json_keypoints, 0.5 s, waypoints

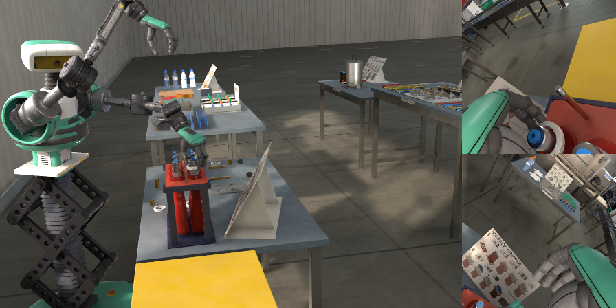R 503 -31 694, 6 1 -100, 96 27 6, 38, tips 15 20 124, 21 74 125, 4 73 125, -13 74 122, -28 76 109. L 608 -135 286, 0 1 -100, -89 46 1, 45, tips 16 -17 125, 24 -77 126, 6 -75 124, -10 -43 56, -22 -42 51. Base. Camera 1000 -1754 799, -15 95 -28, 99 14 -5
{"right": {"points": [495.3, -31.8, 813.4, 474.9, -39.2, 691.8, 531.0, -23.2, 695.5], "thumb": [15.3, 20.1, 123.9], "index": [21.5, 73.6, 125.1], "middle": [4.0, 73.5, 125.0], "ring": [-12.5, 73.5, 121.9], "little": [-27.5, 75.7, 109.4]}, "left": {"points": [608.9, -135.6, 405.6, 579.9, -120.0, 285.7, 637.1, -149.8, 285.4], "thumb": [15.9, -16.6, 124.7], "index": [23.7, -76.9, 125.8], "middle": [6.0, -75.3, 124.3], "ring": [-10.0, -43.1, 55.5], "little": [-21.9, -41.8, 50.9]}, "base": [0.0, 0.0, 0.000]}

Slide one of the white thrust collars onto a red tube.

{"right": {"points": [495.2, -32.1, 813.5, 474.9, -39.4, 691.9, 530.8, -23.6, 695.5], "thumb": [15.2, 20.2, 123.7], "index": [21.4, 73.5, 125.1], "middle": [4.0, 73.3, 125.0], "ring": [-12.5, 73.4, 121.8], "little": [-27.5, 75.9, 109.4]}, "left": {"points": [608.7, -136.2, 381.1, 586.5, -124.3, 261.2, 630.3, -147.1, 261.0], "thumb": [16.6, -33.1, 122.3], "index": [22.8, -69.3, 124.8], "middle": [6.0, -65.8, 121.6], "ring": [-10.3, -42.6, 55.7], "little": [-21.5, -41.7, 50.9]}, "base": [0.0, -0.1, 0.000]}
